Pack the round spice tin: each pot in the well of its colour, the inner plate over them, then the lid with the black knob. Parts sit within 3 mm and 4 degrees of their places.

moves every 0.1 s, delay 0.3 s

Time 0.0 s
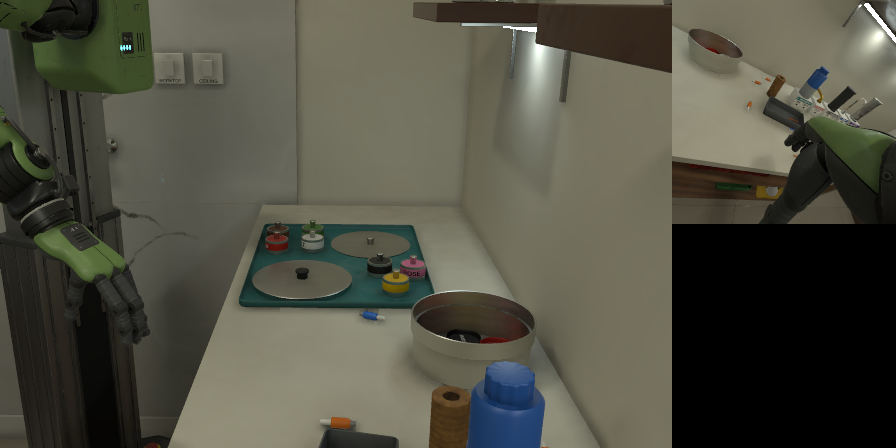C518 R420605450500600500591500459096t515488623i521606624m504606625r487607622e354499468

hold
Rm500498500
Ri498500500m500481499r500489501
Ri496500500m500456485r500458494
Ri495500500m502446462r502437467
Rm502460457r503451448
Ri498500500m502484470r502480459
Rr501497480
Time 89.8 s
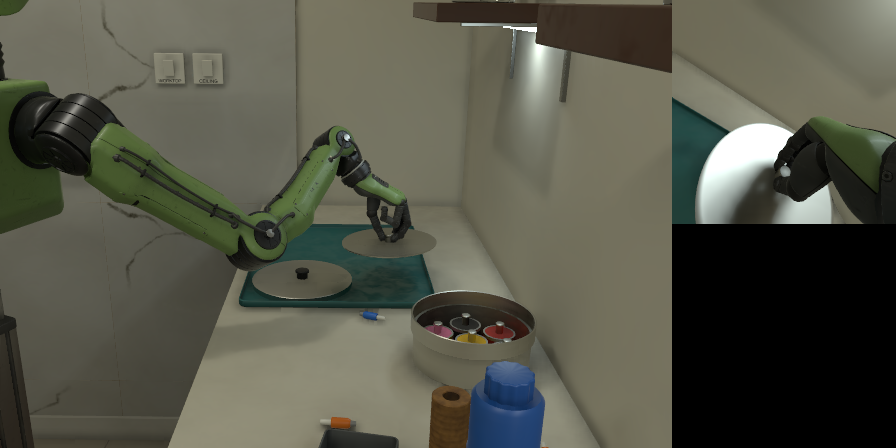C518 R528621574505600499599495486008t514535624i523557625m506559625r490542556e462605523

B500500431
B500500437
B500500446
B500500457
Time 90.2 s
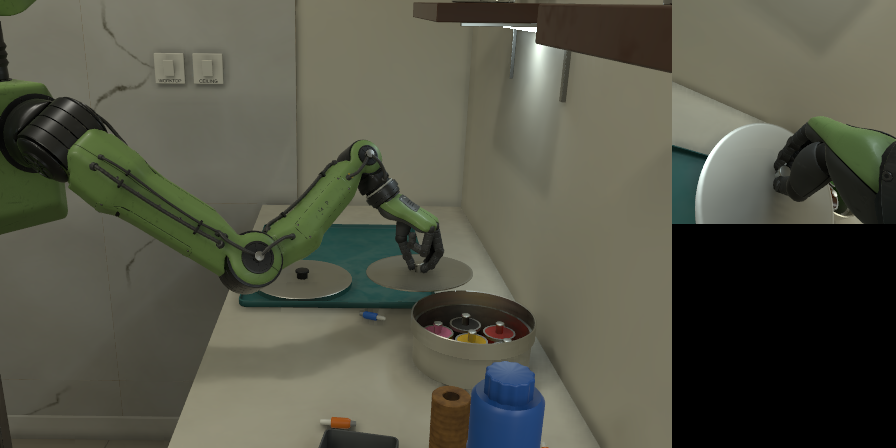C518 R537621533505600498593495465008t514535624i523557625m506559625r490542556e461605498

B500500469
R499499501 B500500483
hold
R500499502
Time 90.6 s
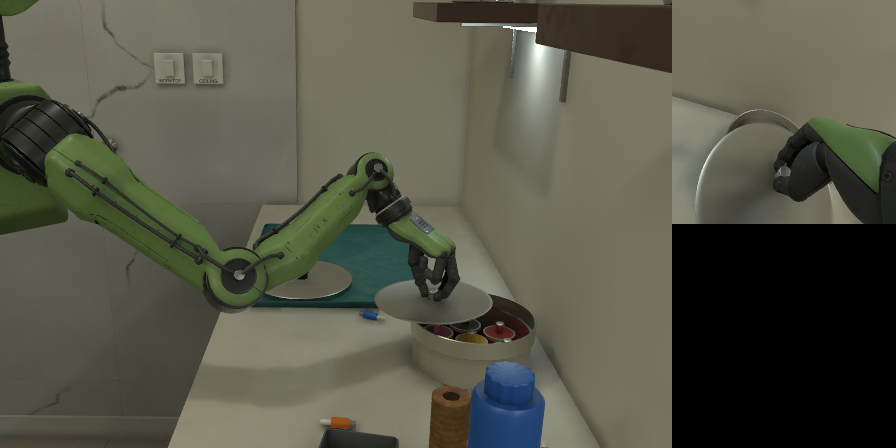C518 R538621507504600497588495452008t514535624i523557625m506559625r490542556e458605483

hold
hold
Rt500517494r500501499
hold
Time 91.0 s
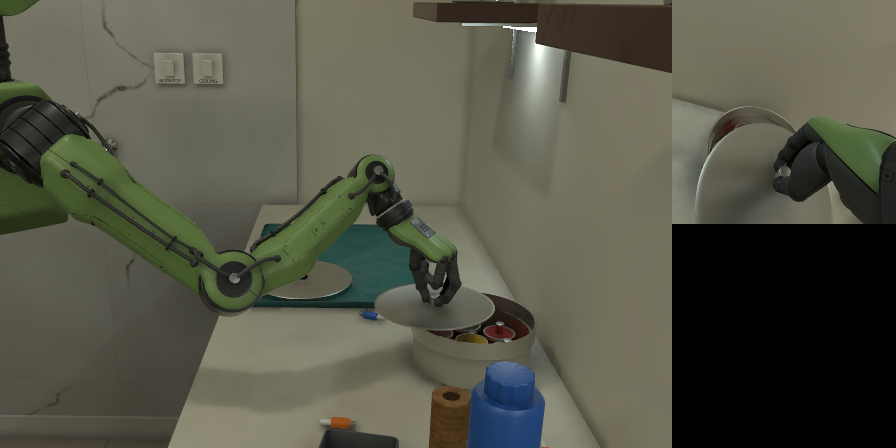C518 R538621506504600498587495452008t514535624i523557625m506559625r490542556e457605482

hold
R511500500501500501500
R523500499502499502500
R530500500502498503500
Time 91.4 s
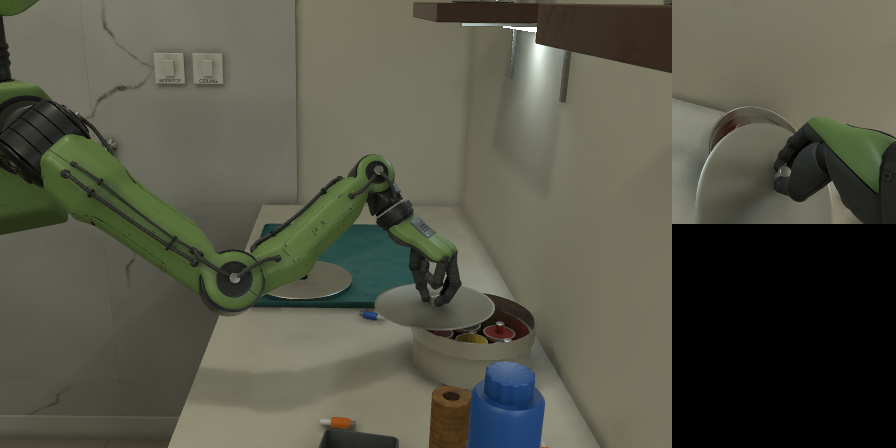C518 R538621506504600498587495452008t513535624i523557625m506560625r490543555e457605482

R531502500501496502500
R526504499501495500500
R519506499500495500500
R510504499t502518494i499492497
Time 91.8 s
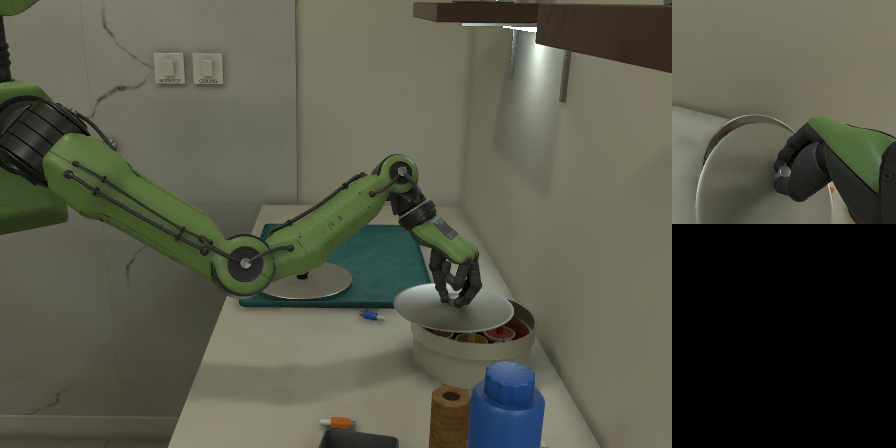C518 R551622506500600500590500455008t513535624i523557625m506560625r490543555e463598489

R503501500500499499500
hold
hold
hold
